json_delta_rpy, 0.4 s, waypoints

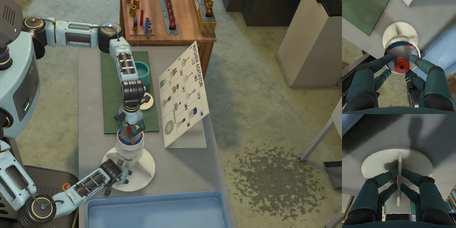R 462 -65 57, 10 46 -88, -98 22 0, 1, tips 19 -7 130, 19 10 131, -19 7 130, -19 -10 131. L 476 5 285, -1 0 -100, 80 -60 -1, 32, tips 19 28 131, 19 -21 131, -19 -25 131, -19 23 131. Base. Camera 589 -855 1516, 2 62 -79, 99 12 12

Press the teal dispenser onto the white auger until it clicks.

{"right": {"position": {"x": -0.5, "y": 0.5, "z": 0.3}, "rotation": {"roll": 0.0, "pitch": -0.1, "yaw": 0.4}, "grip": 0.00, "thumb": {"thumb_x": -0.1, "thumb_y": 7.0, "thumb_z": -3.2}, "index": {"index_x": 0.0, "index_y": -17.2, "index_z": -8.2}, "middle": {"middle_x": 0.0, "middle_y": -13.0, "middle_z": -6.0}, "ring": {"ring_x": 0.0, "ring_y": 19.0, "ring_z": -9.0}}, "left": {"position": {"x": -1.7, "y": 16.0, "z": 21.1}, "rotation": {"roll": 0.2, "pitch": -0.4, "yaw": 1.7}, "grip": 0.53, "thumb": {"thumb_x": -0.6, "thumb_y": 15.2, "thumb_z": 0.1}, "index": {"index_x": 0.0, "index_y": -22.1, "index_z": 0.0}, "middle": {"middle_x": 0.0, "middle_y": -17.8, "middle_z": 0.2}, "ring": {"ring_x": 0.0, "ring_y": 20.0, "ring_z": 0.0}}, "base": {"forward": 0.0, "left": -0.1, "turn_left": 0.0}}
